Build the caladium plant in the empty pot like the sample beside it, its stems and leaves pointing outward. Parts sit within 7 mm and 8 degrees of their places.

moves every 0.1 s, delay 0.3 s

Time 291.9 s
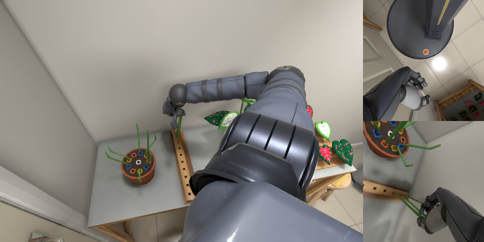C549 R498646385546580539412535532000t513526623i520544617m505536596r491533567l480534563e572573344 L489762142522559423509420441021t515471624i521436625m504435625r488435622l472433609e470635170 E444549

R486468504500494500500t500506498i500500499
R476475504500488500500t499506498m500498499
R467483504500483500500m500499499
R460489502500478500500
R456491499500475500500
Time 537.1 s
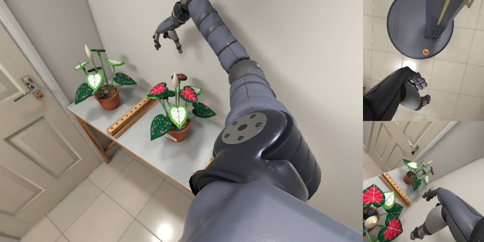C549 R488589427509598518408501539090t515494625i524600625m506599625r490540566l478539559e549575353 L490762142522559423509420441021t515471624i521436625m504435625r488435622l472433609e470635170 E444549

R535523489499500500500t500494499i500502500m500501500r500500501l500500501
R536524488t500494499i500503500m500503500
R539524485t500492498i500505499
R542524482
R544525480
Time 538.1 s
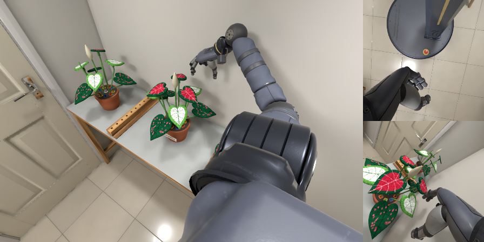C549 R529614413508598518408500539085t515497624i523597626m506597625r490540566l479539559e573597330 L489762142522559423509420441021t515471624i521436625m504435625r488435622l472433609e470635171 E444549

R541525475500500499500
R541525475501501498500
R540525475501501498500
R540525474502501498500
R540525474503502498500
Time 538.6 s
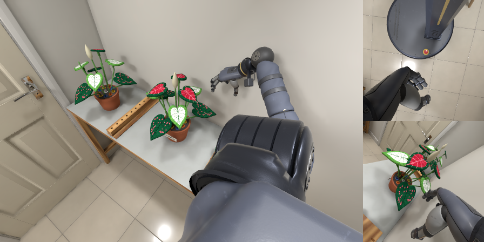C549 R552628401509598518408501539085t515497624i523598626m506597625r490540566l479539559e580607313 L489762142522559423509420441021t515471624i521436625m504435625r488435622l472433609e470635171 E444549

R540525474503502498500
R540525474503501497500
R539526474503501497500
R539526474503502497500
R539527473503502497500
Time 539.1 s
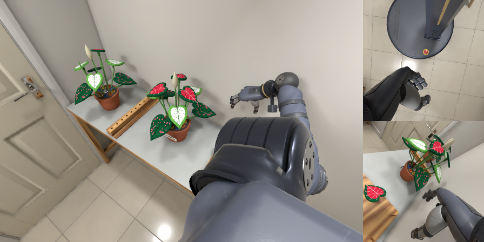C549 R575642387512597523409502542085t515497624i523598626m506597625r490540566l479539559e584613294 L489762142522559423509420441021t515471624i521436625m504435625r488435622l472433609e470635171 E444549

R539527474503502497500
R539527474503502497500
R537527475503502497500
R535528477503502498500
R530528481502501498500
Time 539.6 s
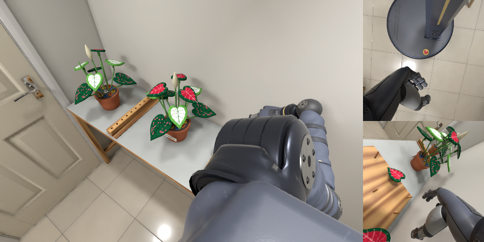C549 R597656373518594528411504545085t515497624i523598626m506597625r490540566l479539559e585615279 L489762142522559423509420441021t515471624i521436625m504435625r488435622l472433609e470635171 E444549

R519527488
R508525495
R502521499
R500516500
R500509500
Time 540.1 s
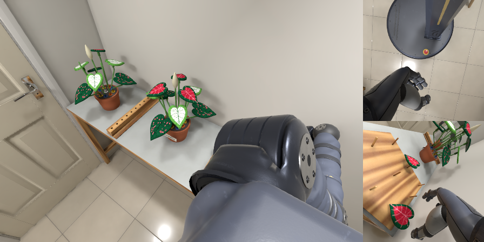C548 R614671362522592532412505547085t515497624i523598626m506597625r490540566l479539559e584615274 L489762142522559423509420441021t515471624i521436625m504435625r488435622l472433609e470635171 E444549

hold
hold
hold
R501505500
R503511501500499500500
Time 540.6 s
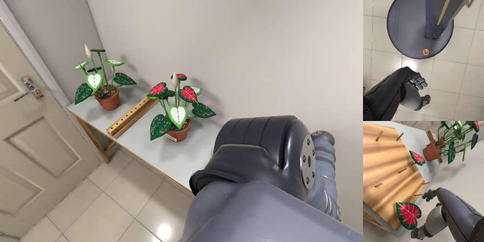C549 R614679362522592532412505547085t515497624i523598626m506597625r490540566l479539559e583616276 L489762142522559423509420441021t515471624i521436625m504435625r488435622l472433609e470635171 E444549

R505515501500498500500
R505515501
R504514502500499500500
R502512502
R502510502
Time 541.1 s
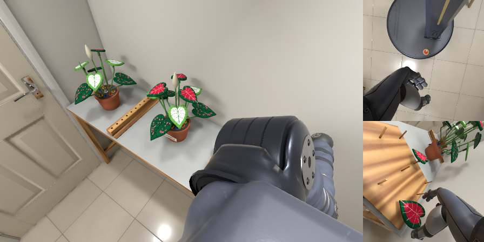C549 R616683362522592532411506546085t515497624i523598626m506597625r490540566l479539559e583616278 L489762142522559423509420441021t515471624i521436625m504435625r488435622l472433609e470635171 E444549

R501509501
R501507501
R501506501
hold
R500501500
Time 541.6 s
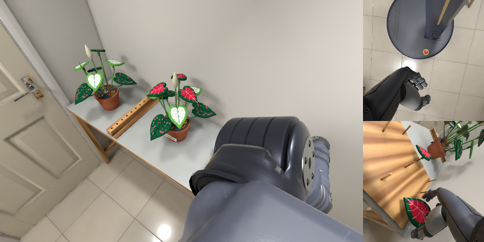C549 R617690363522592532411505545085t515497624i523598626m506597625r490540566l479539559e582616284 L489762142522559423509420441021t515471624i521436625m504435625r488435622l472433609e470635171 E444549

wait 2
Rt500505500i500496500m500495500
hold
Rt500505500i500496500
Rt500505500i500496500m500495500
Rt500505500i500496500m500495500
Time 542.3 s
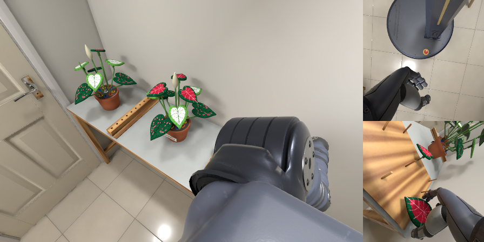C549 R617691363522592532411506545081t515499624i523595626m506595625r490540566l479539559e582616285 L489762142522559423509420441021t515471624i521436625m504435625r488435622l472433609e470635171 E444549

Rt500505500i500496500m500495500
Rt500505500i500496500m500501500
Rt500499500i500496500m500501500
Rt500504500i500499500m500498500
Rt500508500i500498500m500495499r500500497l500500498
Rl501500497
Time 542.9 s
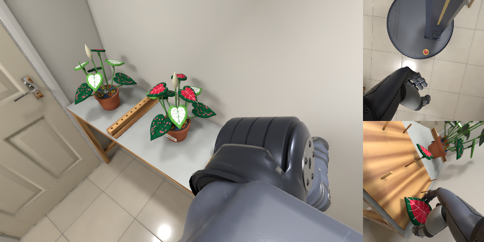C549 R617691363522592532411506545070t515505624i523590626m506590626r490540566l479539559e582616285 L489762142522559423509420441021t515471624i521436625m504435625r488435622l472433609e470635171 E444549

Ri500496500r500500497
Rt501508500r500500497l501501497
Rm500495500r500500497
Rl500500498
R500497500r500500497l500500498
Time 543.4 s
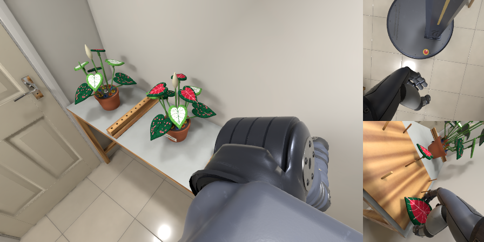C549 R617691363522592532411506545068t515506624i524589625m506590625r490540563l479539557e582616285 L489762142522559423509420441021t515471624i521436625m504435625r488435622l472433609e470635171 E444549

R500492500
R500487500
R500485500t500508500m500496500r499501499l500501499
R500482500
R500477499
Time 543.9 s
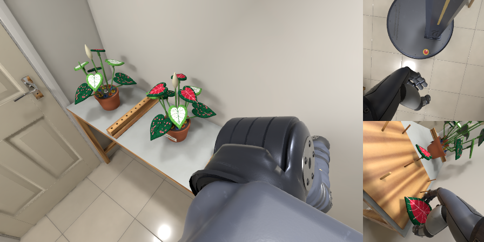C549 R617689363522592532411506545068t516506624i524589625m506589625r490540559l479540553e583616284 L489762142522559423509420441021t515471624i521436625m504435625r488435622l472433609e470635171 E444549

R499469499r500502499e503498487
R498460500
R494453501
R488449500
R479449501500501500500
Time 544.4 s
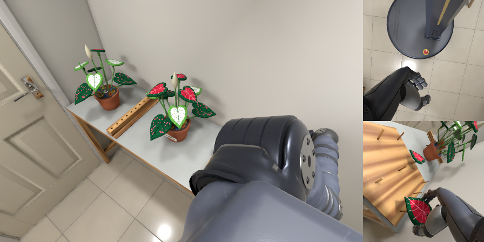C549 R617675363522592532411506545068t516506624i524589625m506590625r490542558l478541553e584615279 L489762142522559423509420441021t515471624i521436625m504435625r488435622l472433609e470635170 E444549

R471452502
R464456504499502500500
R459461505
R455466506498502501500e497503502
R453470507498503501500
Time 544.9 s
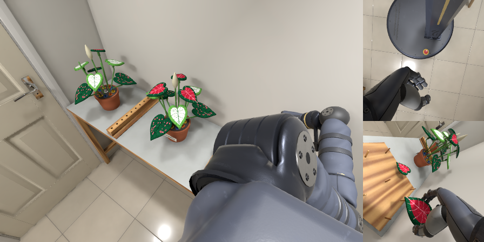C548 R607648364523592531411506546068t516506624i524589625m506590625r490542557l478541552e588611270 L489762142522559423509420441021t515471624i521436625m504435625r488435622l472433609e470635171 E444549

R451473508499503501500
R449476509499503501500
R448477509498503501500
R448478510498503501500
R448480511498503500500
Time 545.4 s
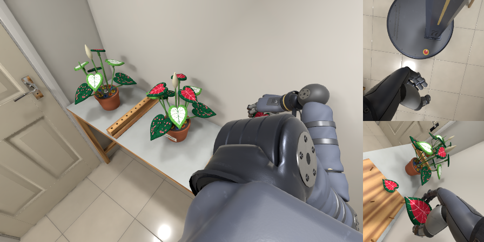C549 R581631367524593528414507550068t516506624i524589625m506590625r490542557l478541552e587612271 L489762142522559423509420441021t515471624i521436625m504435625r488435622l472433609e471635171 E444549

R448481511498504500500e495502535
R448480511498504501500
R448479512499503502500
R448479512499503501500
R449478512498503501500
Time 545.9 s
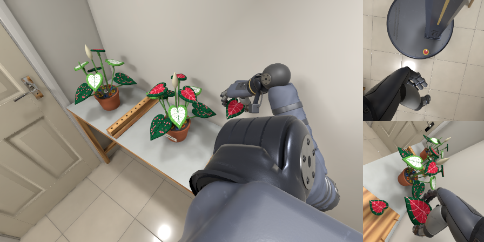C549 R553620372526594523417509556068t516506624i524589625m506590625r490542557l478541552e586613286 L489762142522559423509420441021t515471624i521436625m504435625r488435622l472433609e470635170 E444549

R450475512498503501500
R452473512498503501500
R454469511499502501500
R456465509500501501500
R462462507500501501500
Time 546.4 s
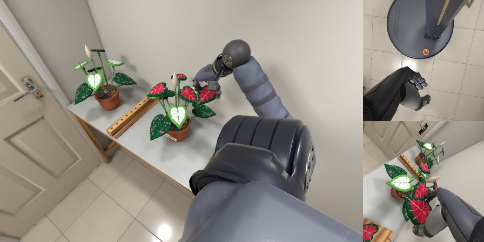C549 R525607379525595518421510560068t516506624i524589625m506590625r490542557l478541552e580607312 L489762142522559423509420441021t515471624i521436625m504435625r488435622l472433609e470635170 E444549

R469459505
R479463503
R490472501
R497483500
hold
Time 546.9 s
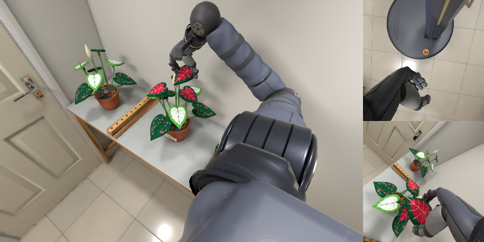C549 R505589382525595517422510562068t516506624i524589625m506590625r490542557l478541552e573587338 L489762142522559423509420441021t515471624i521436625m504435625r488435622l472433609e470635170 E444549

R500499500
hold
hold
hold
hold
B503500500
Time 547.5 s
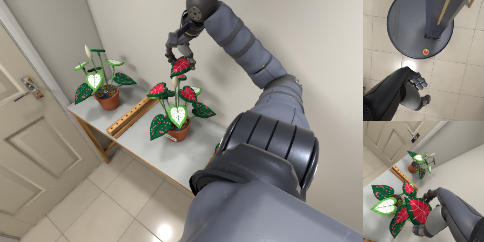C549 R503581383525595517422509562068t516506624i524589625m506590625r490542557l478541552e571579342 L489762142522559423509420441021t515471624i521436625m504435625r488435622l472433609e470635170 E444549

B509500500
B517500500
B523500500
B529500500
B536500500
B542500499
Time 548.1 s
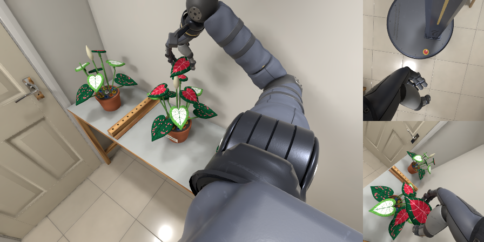C548 R502581383524595517422509561068t516506624i524589625m506590625r490542557l478541552e570579343 L489762143522560423509420441021t515471624i521436625m504435625r488435622l472433609e469635171 E444549

B547500499
B551500500
B556500500
B560500499
B564500499
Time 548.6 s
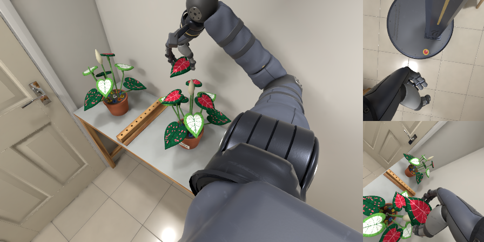C548 R502581383525595517422509561068t516506624i524589625m506590625r490542557l478541552e571579342 L489762142522559423509420441021t515471624i521436625m504435625r488435622l472433609e469635171 E444549

B567500500
B569500500
B571500499
B572500499
B572500499
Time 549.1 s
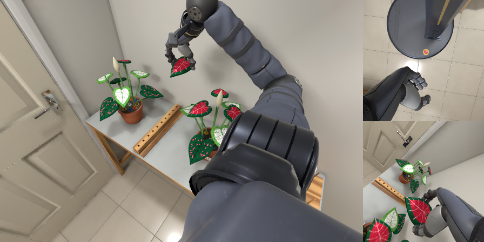C548 R502581383525595517422509561068t516506624i524589625m506590625r490542557l478541552e571579342 L489762142522559423509420441021t515471624i521436625m504435625r488435622l472433609e470635170 E444549

B572500499
B571500499
B570500500
B568500500
B565500500
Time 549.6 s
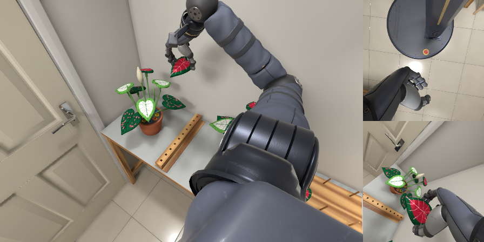C549 R503581383525595517422509561068t516506624i524589625m506590625r490542557l478541552e572579342 L489762142522559423509420441021t515471624i521436625m504435625r488435622l472433609e470635170 E444549

B561500499
B558500499
B554500499
B549500500
B543500500
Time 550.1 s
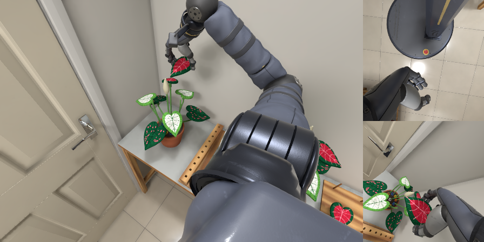C549 R503581383525595517422509561068t516506624i524589625m506590625r490542557l478541552e572579342 L490762142522559423509420441021t515471624i521436625m504435625r488435622l472433609e470635170 E444549

B537500500
B531500500
B525500500
B519500500
B513500500
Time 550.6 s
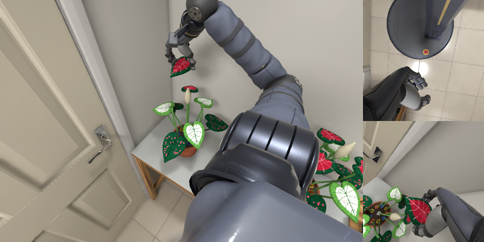C549 R503581383525595517422510561068t516506624i524589625m506590625r490542557l478541552e572579342 L490762142522559422509420441021t515471624i521436625m504435625r488435622l472433609e471635170 E444549

hold
Rt499508500i499496500m501496500
hold
hold
hold
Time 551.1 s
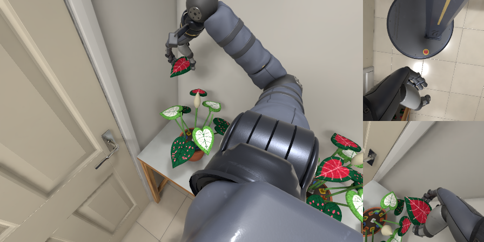C549 R503581383525595517422510561068t516506624i524589625m506590625r490542557l478541552e572579342 L490762142522559422509420441021t515471624i521436625m504435625r488435622l472433609e471635170 E444549

hold
hold
hold
hold
R495498497500501500500
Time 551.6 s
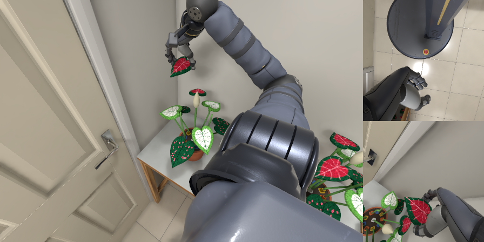C549 R503581383525595517422509561068t514506624i523589625m507590625r490542557l478541552e572579342 L489762142522559423509420441021t515471624i521436625m504435625r488435622l472433609e470635170 E444549

R489499494500503499500
R485508490502508499500t501508500
R486519485503514499500
R491524479504517498500
R497524475503517498500
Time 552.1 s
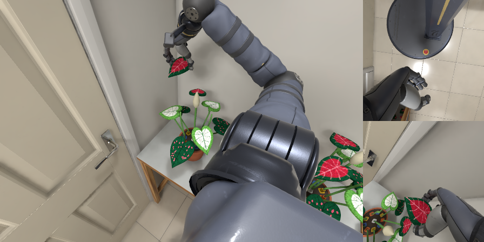C549 R500581382526595517423510563068t514506624i523589625m507590625r490542557l478541552e571576343 L489762142522559423509420441021t515471624i521436625m504435625r488435622l472433609e470635170 E444549

R502522474503514499500
R505521476502511499500
R505520483501508499500
R503519492501505499500
R501517497
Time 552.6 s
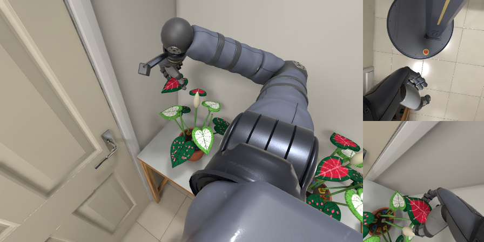C549 R497593370533593515444507582068t515506624i523589625m507590625r490542557l478541552e572571345 L489762142522559423509420441021t515471624i521436625m504435625r488435622l472433609e470635170 E444549

R500514499e503504497
R500508500
hold
R500500500t502508500
hold
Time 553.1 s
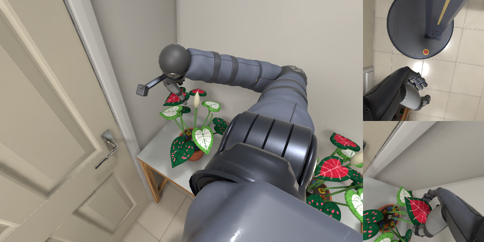C549 R499602365535593513451506587068t515506624i523589625m507590625r490542557l478541552e573573343 L489762142522559423509420441021t515471624i521436625m504435625r488435622l472433609e470635170 E444549

R500501499
R500507499
R500514499
R500518498
R501518498
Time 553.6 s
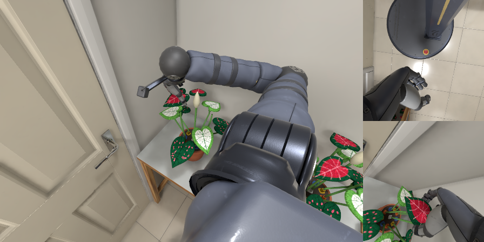C549 R499603366535593513451506587068t516506624i523589625m507589625r490542557l478541552e573574343 L489762142522559423509420441021t515471624i521436625m504435625r488435622l472433609e470635170 E444549

R501516499
R500513500t499508500m499496500
R500507499
hold
hold
